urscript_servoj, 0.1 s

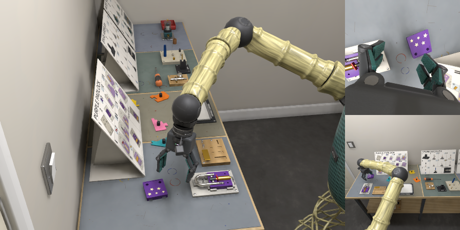R joints 114 15 74 93 -73 -71 2, 750 147 76, 13 13 -98, 94 -32 9, 90. Torso joints 478. Base. Camera 679 1081 930, 7 -83 -56, -100 -8 -1
servoj([1.9861, 0.2665, 1.2930, 1.6191, -1.2689, -1.2409, 0.0335])
rq_move(51)
set_torso([0.478])
set_base([0.000, 0.000, 0.0000])

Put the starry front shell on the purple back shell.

servoj([1.9345, 0.2067, 1.3231, 1.4654, -1.2277, -1.3452, -0.3541])
set_base([0.000, 0.000, -0.0002])
